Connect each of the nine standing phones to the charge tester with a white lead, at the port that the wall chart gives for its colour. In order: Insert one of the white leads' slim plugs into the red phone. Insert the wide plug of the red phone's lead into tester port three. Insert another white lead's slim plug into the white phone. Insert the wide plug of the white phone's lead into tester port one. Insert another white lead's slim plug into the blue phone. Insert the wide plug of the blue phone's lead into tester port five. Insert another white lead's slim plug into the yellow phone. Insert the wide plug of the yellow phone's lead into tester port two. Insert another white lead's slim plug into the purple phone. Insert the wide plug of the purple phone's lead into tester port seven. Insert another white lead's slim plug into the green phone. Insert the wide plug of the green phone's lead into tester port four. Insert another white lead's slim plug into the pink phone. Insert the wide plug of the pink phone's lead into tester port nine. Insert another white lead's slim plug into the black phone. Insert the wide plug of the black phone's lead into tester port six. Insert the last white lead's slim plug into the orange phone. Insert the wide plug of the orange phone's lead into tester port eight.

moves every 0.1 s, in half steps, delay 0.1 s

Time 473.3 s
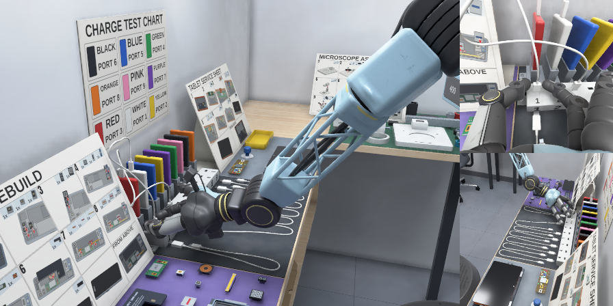C521 R460630472415538536538497592020t500478676i530621661m500521678r470626656e581514410

R511498499t500501500
R520496495
R534494490i500505495
R545494486
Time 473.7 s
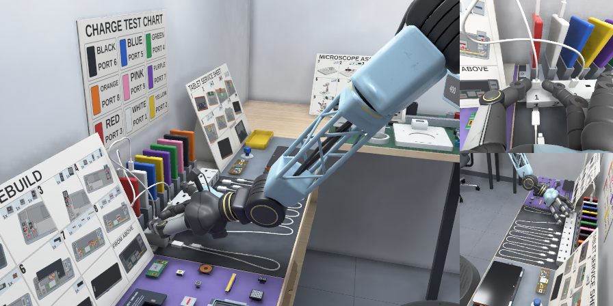C521 R463629472415538536538497592019t500479676i530621661m500521678r470626656e582513409

R556492485
R557490484e537484472
R538494490e526492481
R514498497
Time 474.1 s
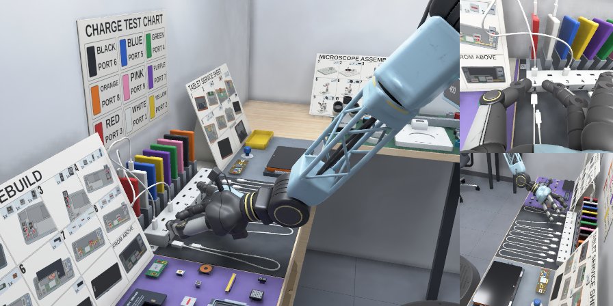C521 R474628468415538536538497592019t500479676i530620661m500521678r470626656e588508405

hold
hold
hold
hold
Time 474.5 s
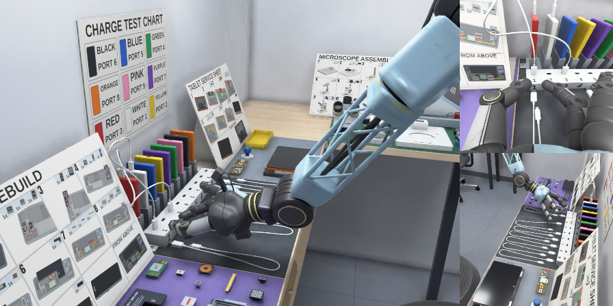C521 R475628468415538536538497592019t500479676i530620661m500521678r470626656e589508404

hold
Rt500497502m500503502
Rt500482506i500505496m500519506
Rt500452507m500541506
Rt500442502m500553502r500499501
Rt500449497m500546497
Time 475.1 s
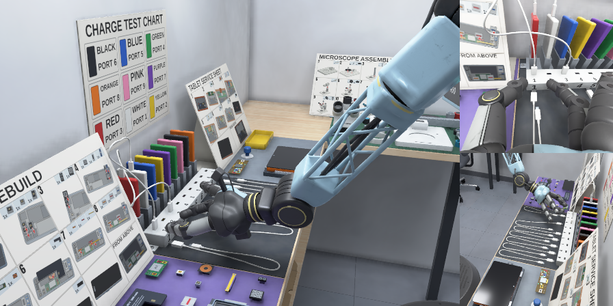C521 R475628468415538536538497592051t500464682i530622660m500538683r470626656e590508404

Rt500465492m500531494
Rt500481494m500518495
hold
Rt500494497
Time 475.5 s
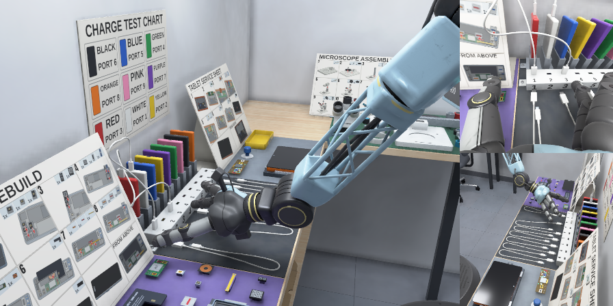C521 R475628468415538536538497592150t500413678i530623658m500586680r470625657e590508404

Rt500500498i500501499m500497499
Rt500505499m500493499
Rt500509499m500490499
Rt500510500i500502498m500490500
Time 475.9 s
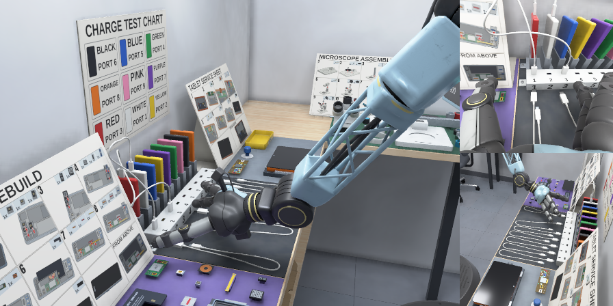C521 R475628468415538536538497592151t500411676i530623659m500585679r470625657e589508404

Rt500510500m500490500
Rt500509500m500490500
Rt500507500m500489500
Rt500506500m500489500
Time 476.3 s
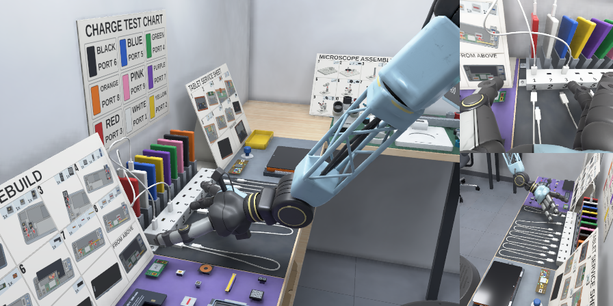C521 R475628468415538536538497592127t500423676i530622659m500573678r470625657e589508404

Rt500506500m500489500
Rt500507500m500488500
Rt500508499m500488500
Rt500508499m500488500
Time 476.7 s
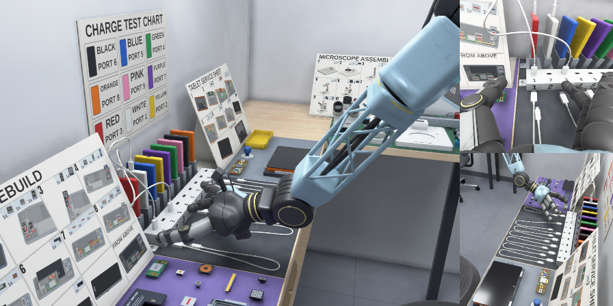C521 R475628468415538536538497592107t500430676i530622659m500560678r470625657e589508404

Rt500509500m500488497
Rt500509500m500488491
Rt500509500m500489487
Rt500510500m500490485
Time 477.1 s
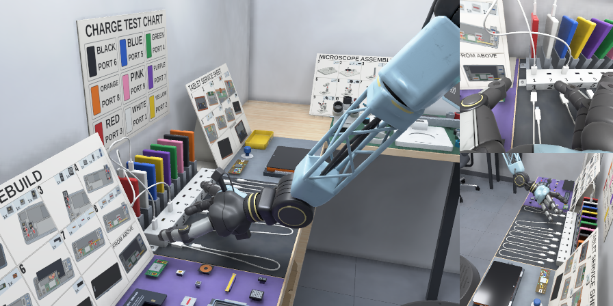C521 R475628468415538536538497592082t500439676i530622659m500544675r470625657e589508404

Rt500509500m500490490
Rt500510496m500490495
Rt500510491m500490499
Rt500511486m500494499
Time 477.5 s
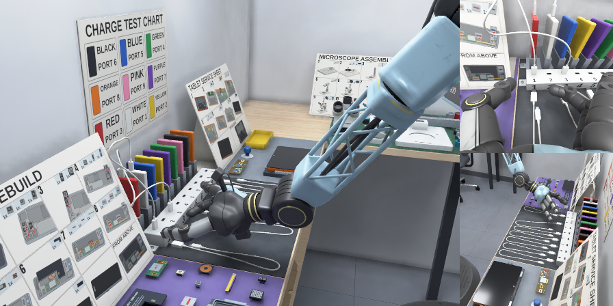C521 R475628468415538537538497592058t500449676i530622659m500531661r470625657e590508404

Rt500511485m500495500
Rt500510489m500495500
Rt500509494
Rt500507499
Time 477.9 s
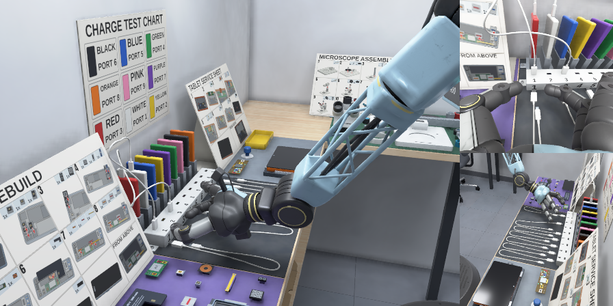C521 R475628468415538536538497592036t500464659i530622659m500524660r470625657e589508404

Rt500506501
Rt500506501
Rt500506500
Rt500505500
